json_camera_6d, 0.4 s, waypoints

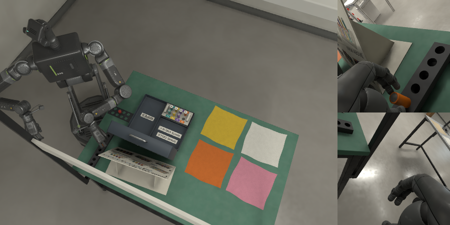R -827 141 1762, 1 44 90, 30 85 -43, 36, tips 15 21 124, 23 72 126, 6 73 126, -10 40 66, -22 39 59. L -445 199 1799, 1 45 89, -63 -69 35, 29, tips 15 -25 125, 24 -70 125, 6 -69 126, -10 -40 66, -21 -39 60. Base. Camera 2564, -1 -45 -90
{"right": {"position": [-0.827, 0.141, 1.762], "rotation": [0.955, -0.271, 0.121, 0.296, 0.854, -0.427], "gripper": 0.036, "thumb": [0.015, 0.021, 0.124], "index": [0.023, 0.072, 0.126], "middle": [0.006, 0.073, 0.126], "ring": [-0.010, 0.040, 0.066], "little": [-0.022, 0.039, 0.059]}, "left": {"position": [-0.445, 0.199, 1.799], "rotation": [-0.778, 0.566, -0.272, -0.628, -0.693, 0.355], "gripper": 0.029, "thumb": [0.015, -0.025, 0.125], "index": [0.024, -0.070, 0.125], "middle": [0.006, -0.069, 0.126], "ring": [-0.010, -0.040, 0.066], "little": [-0.021, -0.039, 0.060]}, "base": [0.000, 0.000, 0.000]}

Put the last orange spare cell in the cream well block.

{"right": {"position": [-0.827, 0.141, 1.762], "rotation": [0.955, -0.271, 0.121, 0.296, 0.854, -0.428], "gripper": 0.036, "thumb": [0.015, 0.021, 0.124], "index": [0.023, 0.073, 0.126], "middle": [0.006, 0.073, 0.126], "ring": [-0.010, 0.040, 0.066], "little": [-0.021, 0.039, 0.059]}, "left": {"position": [-0.445, 0.199, 1.799], "rotation": [-0.778, 0.566, -0.272, -0.628, -0.693, 0.355], "gripper": 0.014, "thumb": [0.015, -0.034, 0.125], "index": [0.024, -0.062, 0.125], "middle": [0.006, -0.060, 0.126], "ring": [-0.010, -0.040, 0.066], "little": [-0.021, -0.039, 0.060]}, "base": [0.000, 0.000, 0.000]}
